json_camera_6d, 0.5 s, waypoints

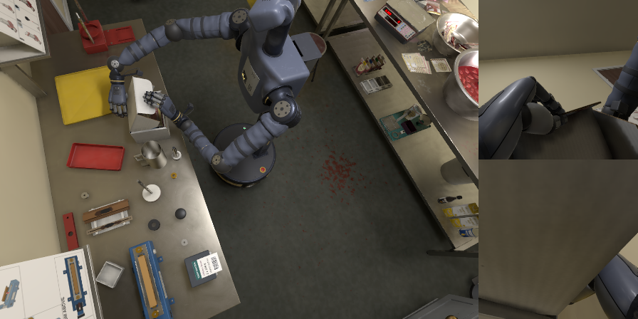R -569 -240 1205, -16 56 81, 13 83 -55, 28, tips 13 25 124, 21 68 125, 4 68 125, -13 69 121, -27 70 109. L -409 -295 1091, -91 -40 -8, -24 36 90, 0, tips 15 -40 125, 17 -53 126, 3 -56 125, -13 -58 124, -29 -56 111. Base. Camera 2062, 11 -33 -94
{"right": {"position": [-0.569, -0.240, 1.205], "rotation": [0.979, -0.014, 0.201, 0.125, 0.826, -0.550], "gripper": 0.028, "thumb": [0.013, 0.025, 0.124], "index": [0.021, 0.068, 0.125], "middle": [0.004, 0.068, 0.125], "ring": [-0.013, 0.069, 0.121], "little": [-0.027, 0.070, 0.109]}, "left": {"position": [-0.409, -0.295, 1.091], "rotation": [0.329, -0.846, 0.418, -0.236, 0.355, 0.904], "gripper": 0.000, "thumb": [0.015, -0.040, 0.125], "index": [0.017, -0.053, 0.126], "middle": [0.003, -0.056, 0.125], "ring": [-0.013, -0.058, 0.124], "little": [-0.029, -0.056, 0.111]}, "base": [0.000, 0.000, 0.000]}

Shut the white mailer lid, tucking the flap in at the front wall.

{"right": {"position": [-0.569, -0.239, 1.207], "rotation": [0.980, -0.012, 0.199, 0.123, 0.822, -0.555], "gripper": 0.028, "thumb": [0.022, 0.025, 0.124], "index": [0.021, 0.068, 0.125], "middle": [0.004, 0.067, 0.125], "ring": [-0.013, 0.069, 0.121], "little": [-0.027, 0.071, 0.109]}, "left": {"position": [-0.418, -0.283, 1.115], "rotation": [0.338, -0.847, 0.411, -0.236, 0.346, 0.908], "gripper": 0.005, "thumb": [0.015, -0.035, 0.125], "index": [0.017, -0.057, 0.126], "middle": [0.003, -0.060, 0.125], "ring": [-0.013, -0.062, 0.124], "little": [-0.030, -0.062, 0.112]}, "base": [0.000, 0.000, 0.000]}
